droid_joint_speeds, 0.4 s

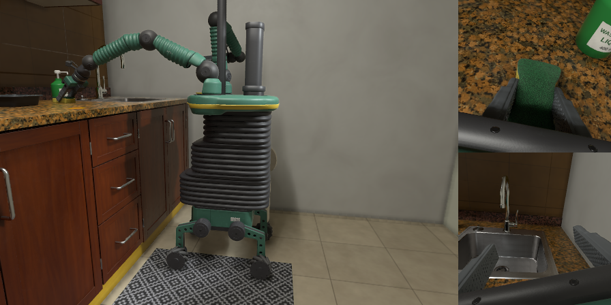R joints 117 -18 2 148 74 103 28, 239 -410 1171, 99 -8 -7, -5 -95 32, 110. L joints 4 56 -3 60 43 22 130, 819 210 923, 73 -14 -67, -18 -98 0, 48. Torso joints 558. Base. Camera -269 1582 992, 15 -96 -22, -99 -16 1

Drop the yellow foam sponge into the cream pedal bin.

[0.00, 0.01, -0.01, 0.00, -0.01, 0.01, 0.00, 0.00, -0.02, -0.40, 0.03, 0.40, 0.00, 0.02, -0.06, 0.59, 0.000, 0.000, 0.000, 0.000]
